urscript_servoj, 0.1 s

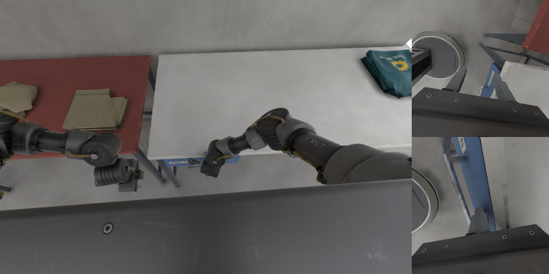R joints 52 1 -125 74 -36 -53 68, 421 -43 734, 45 -1 -89, 89 -2 45, 0. L joints 64 40 -114 128 -66 -51 82, 313 254 892, 17 -1 -99, 99 -2 17, 60. Torso joints 905. Base. Camera 113 -4 1582, 47 -4 -88, -7 -100 0
servoj([0.9077, 0.0137, -2.1763, 1.2902, -0.6261, -0.9244, 1.1905]) # right
rq_move(255) # right
servoj([1.1086, 0.6924, -1.9940, 2.2330, -1.1473, -0.8852, 1.4275]) # left
rq_move(116) # left
set_torso([0.905])
set_base([0.000, 0.000, 0.0000])

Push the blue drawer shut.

servoj([0.9115, 0.0111, -2.1762, 1.2675, -0.6179, -0.9115, 1.1804]) # right
servoj([1.1093, 0.6928, -1.9918, 2.2277, -1.1442, -0.8793, 1.4206]) # left
set_base([0.000, 0.000, -0.0001])
